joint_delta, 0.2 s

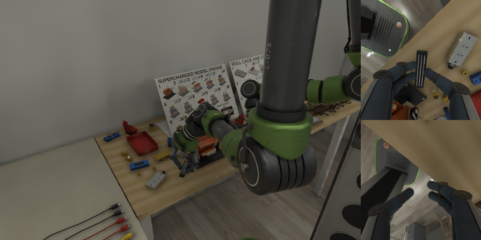R joints 0 -27 105 32 -103 68, 205 -175 842, -15 -7 -99, 43 -90 0, 26, tips 0 -22 145, 12 20 146, -12 21 146. L joints -39 -14 95 -42 -64 -105, 376 77 842, 5 2 -100, 92 39 5, 12, tips 0 14 144, 12 -16 146, -12 -15 146. Torso joints 782. Base. Camera -36 601 1421, 55 -68 -50, -79 -61 -3

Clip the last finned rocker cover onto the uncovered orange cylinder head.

R500500500500500500499t500499500i500500500m500500501 L371445600346501541488t500475486i500523490m500524489 B500500500
